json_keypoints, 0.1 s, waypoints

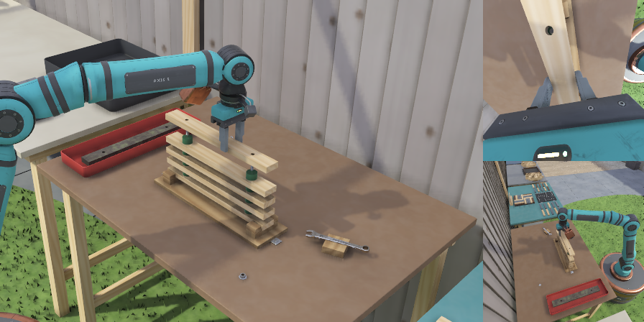R 653 -430 228, -1 0 -100, -98 22 1, 43. Camera -587 -1222 1052, 73 45 -51, 54 -84 3
{"arm": {"points": [654.3, -430.3, 347.8, 684.5, -436.9, 227.6, 622.5, -423.1, 228.1]}}

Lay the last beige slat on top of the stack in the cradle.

{"arm": {"points": [653.9, -428.9, 336.4, 680.6, -434.8, 216.3, 626.9, -423.0, 216.4]}}
